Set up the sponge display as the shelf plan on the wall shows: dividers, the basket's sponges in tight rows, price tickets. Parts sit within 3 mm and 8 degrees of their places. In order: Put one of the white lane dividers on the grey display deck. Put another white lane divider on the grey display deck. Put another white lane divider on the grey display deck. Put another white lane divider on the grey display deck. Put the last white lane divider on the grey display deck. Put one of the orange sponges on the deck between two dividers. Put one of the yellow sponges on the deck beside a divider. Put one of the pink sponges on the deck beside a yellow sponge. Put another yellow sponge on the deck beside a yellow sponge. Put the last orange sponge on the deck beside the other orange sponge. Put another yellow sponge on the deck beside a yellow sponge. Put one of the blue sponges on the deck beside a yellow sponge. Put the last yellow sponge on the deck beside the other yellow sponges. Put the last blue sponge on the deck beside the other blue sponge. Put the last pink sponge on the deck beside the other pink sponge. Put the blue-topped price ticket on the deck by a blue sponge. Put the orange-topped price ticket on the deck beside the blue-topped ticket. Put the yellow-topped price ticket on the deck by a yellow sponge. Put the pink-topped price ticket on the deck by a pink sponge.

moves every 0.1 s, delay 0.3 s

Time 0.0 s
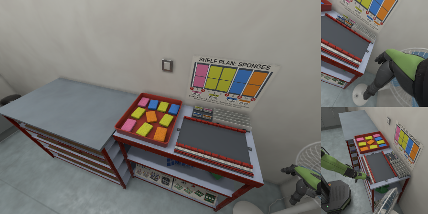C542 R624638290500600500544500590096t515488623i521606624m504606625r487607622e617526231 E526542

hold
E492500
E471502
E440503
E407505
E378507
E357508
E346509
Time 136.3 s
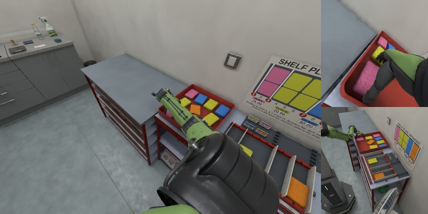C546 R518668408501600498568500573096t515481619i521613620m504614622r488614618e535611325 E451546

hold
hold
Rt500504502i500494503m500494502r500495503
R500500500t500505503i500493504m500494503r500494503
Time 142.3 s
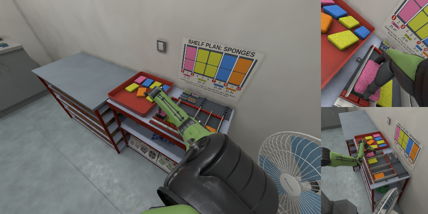C546 R505662405501600495556504583096t515490624i521602626m504603625r488598621e531613324 E451546

R500508500501500501500i501500500
R500504500t500499500i500503499m500502499r500503500
R500502499500500500500t500495498i500507497m500507498r500510498
Rt500492496i500510495m500510496r500514497
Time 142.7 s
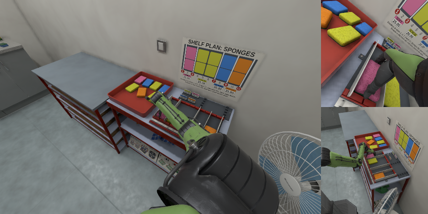C546 R505670405498600496556504583096t515490624i521602626m504603625r488598621e531614322 E451546

R500499500t500493496i500508495r500512497
Ri500505497
Rr500502499
hold
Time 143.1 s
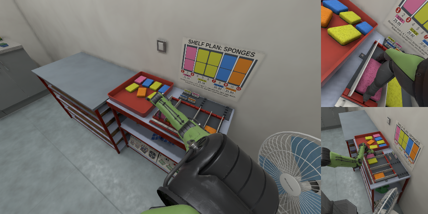C546 R505671405498600496556504583096t515484621i521608623m504610623r488608619e531615322 E451546

hold
Rt500500499
R500499500t500498499i500502499m500502499r500502499
R499495500
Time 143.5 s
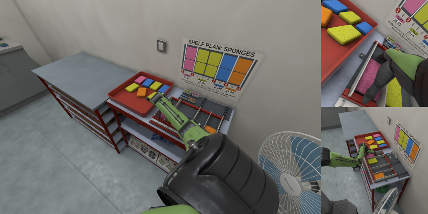C546 R505671405498600496556504583096t515480620i521613620m504614621r488614617e531615322 E451546

R499490500500500499500
R499481500499500498500
R499474500498500497500
R499473500498500497500
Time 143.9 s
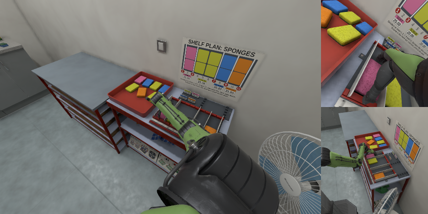C546 R505671405498600496556504583096t515479618i521614619m504615621r488615617e531615322 E451546

R500478500499500497500
R500486500
R500494500
hold
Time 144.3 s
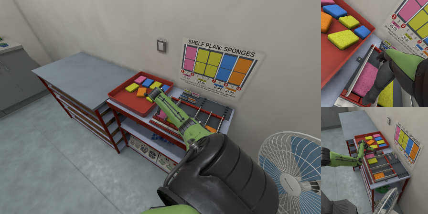C546 R505661405502600495556503583096t515478618i521615619m504616620r488616617e531613324 E451546

R500499500
hold
hold
hold
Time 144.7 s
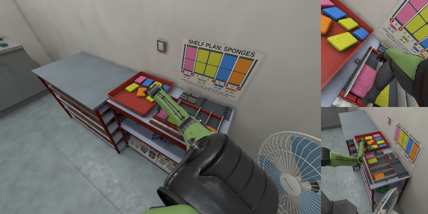C546 R505657405503600495556503583096t515478618i521615619m504616620r488616617e531612325 E451546

B503500499
B511500498
B523500495
B536500492
B547500490
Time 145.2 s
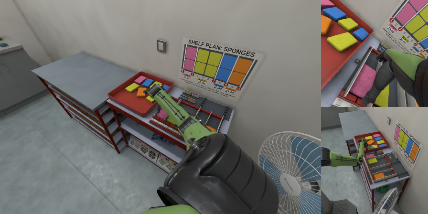C546 R505657405503600495556503583096t515478618i521615619m504616620r488616617e531612325 E451546

B556499488
B562499485
B566499485
B567499486
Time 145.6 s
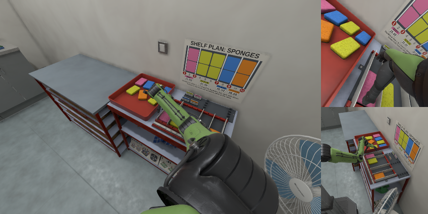C546 R505657406503600495556503583096t515478618i521615619m504616620r488616617e529612328 E451546

B566499485
B562499485
B555499487
B546500489
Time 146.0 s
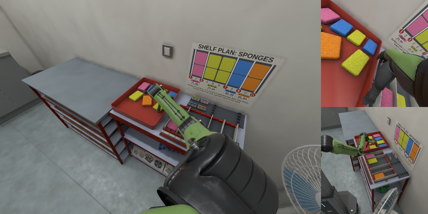C546 R505657405503600495556503583096t515478618i521615619m504616620r488616617e531612325 E451546

B536500493
B524500494
B512500496
hold
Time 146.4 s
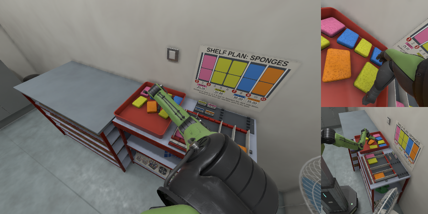C546 R505657405504600494556503583096t515478618i521615619m504616620r488616617e531612326 E451546

hold
hold
hold
hold
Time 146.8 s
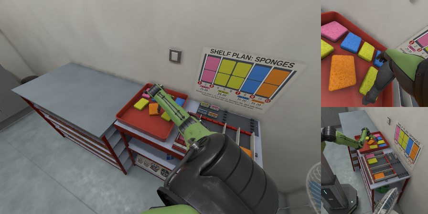C546 R505657405504600494556503583096t515478618i521615619m504616620r488616617e532612325 E451546

R511498496500501497500t500502501i500498501m500498501r500498501
R521496491500502495500
R521498490501502495500
R515502493501501497500
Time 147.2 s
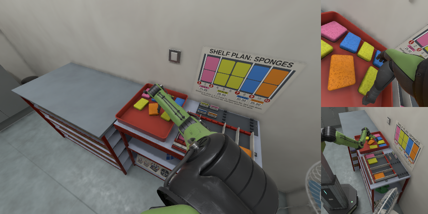C546 R505657405503600494556503583096t515478618i521615619m504616620r488616617e532612325 E451546

R508503497500500498500
R503502499500500499500
hold
R501500499
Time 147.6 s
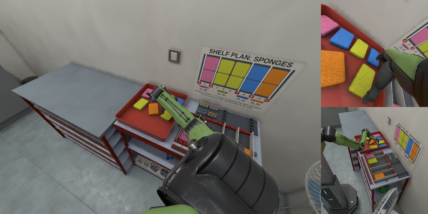C546 R512657402509599495558499581096t515480619i521613620m504614621r488614617e538612324 E451546

hold
hold
hold
R498506501501500501500
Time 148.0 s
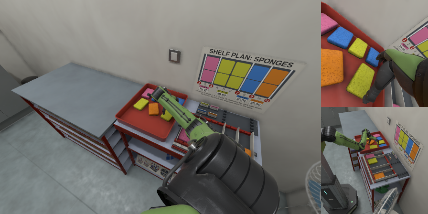C546 R514657402510599495558498581096t515480619i521613620m504614621r488614617e539612323 E451546

R496513502502500503500
R496521502502500504500
R497526502502500505500
R499526501502500504500
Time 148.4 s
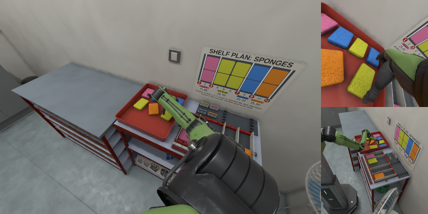C546 R513659402509600496558498581096t515480619i521613620m504614621r488614617e539612323 E451546

R500522500502500504500
R501516499
R501511499501500502500
R500505499
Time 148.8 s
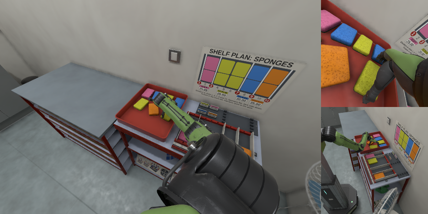C546 R512669403503600499558499581096t515480619i521613620m504614621r488614617e538615321 E451546

hold
hold
Rt500505502i500496502m500496502r500496503
Rt500505503i500495503m500495503r500495503
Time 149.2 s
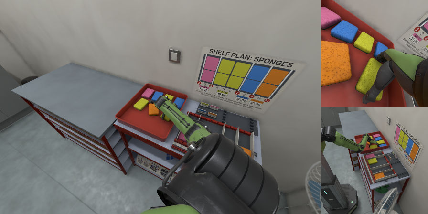C546 R512673403500600500558500581096t515480619i521613620m504614621r488614617e538616319 E451546

Rt500505503m500495503r500494503
Rt500504502i500496502m500495502r500494502
Rt500505502i500495502m500495501
Ri500498501m500499500r500495501
R500500500t500506502
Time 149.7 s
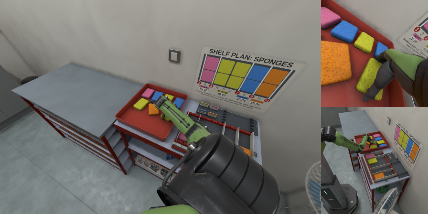C546 R512673403500600500558500581096t515484621i521609622m504609624r488610620e538616319 E451546

R500496500500500499500i500499501m500500501
R499491500499500498500
R499482501499500497500t500504501
R499473501498501496500t500504501i500498501m500498500r500497500
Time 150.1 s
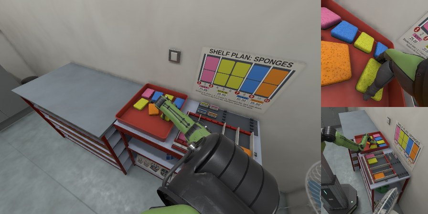C546 R512673403500600500558500581096t515487623i521607623m504607624r488605622e538616319 E451546

R499465501498501495500
R499462500498501495500t500505501i500496501m500496500r500495500
R499466500498501496500
R500476500498500497500m500497500r500496500
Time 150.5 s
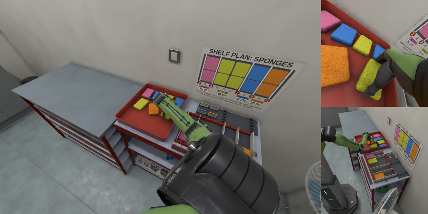C546 R512666403504600498558499581096t515490624i521606624m504607625r488604622e538614321 E451546

R500487500m500498500r500497500
Rr500497500
Rm500499500
hold
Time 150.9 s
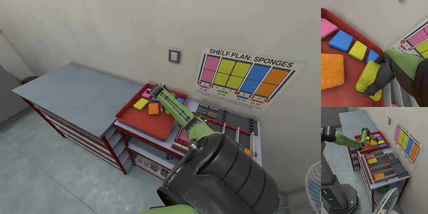C546 R512652403510599496559498581095t515492624i521600626m504603625r488600621e537611325 E451546

hold
B494500499
B484500496
Rt500502501 B473500493
B462500490
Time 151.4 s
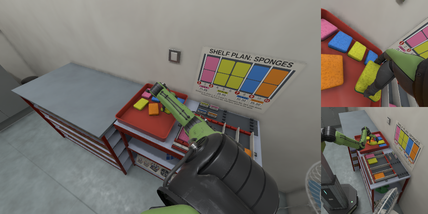C546 R512651403510599495559498581094t515492624i521599626m504602625r488599621e537611325 E451546

B452501488
B444501486
B439501485
B434501485
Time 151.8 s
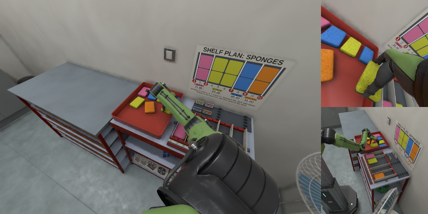C546 R512652403510599495559498581095t516491624i521599626m504602625r488599621e538611324 E451546

B431501483
B431501483
B433501483
B437501484
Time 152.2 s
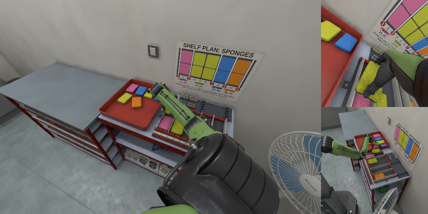C546 R512652403510599495559498581095t516491624i521599626m504602625r488599621e537611325 E451546

B442501486
B450501488
B459500490
B470500493
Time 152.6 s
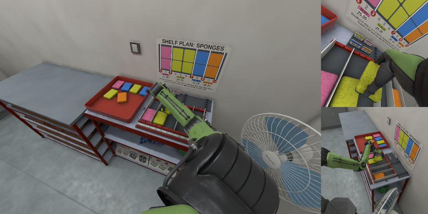C546 R512651403510599495559498581094t516491624i521599626m504602625r488599621e537611325 E451546

B481500495
B491500497
hold
hold
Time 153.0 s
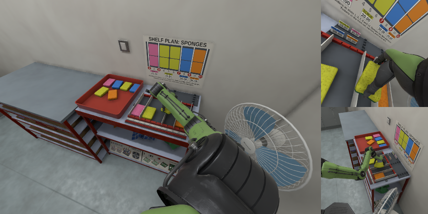C546 R512651403510599496559498581094t516491624i521599626m504602625r488599621e536611326 E451546

hold
hold
hold
R493497500500497501500
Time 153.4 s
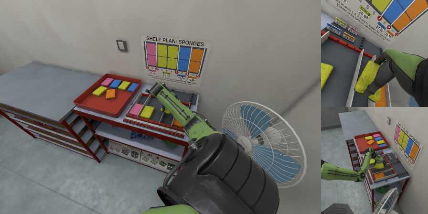C546 R512652403510599495559498581094t516491624i521599626m504602625r488599621e537611325 E451546

R484496501500494501500
R472495500500490502500
R465496498499486503500
R462502496499485503500
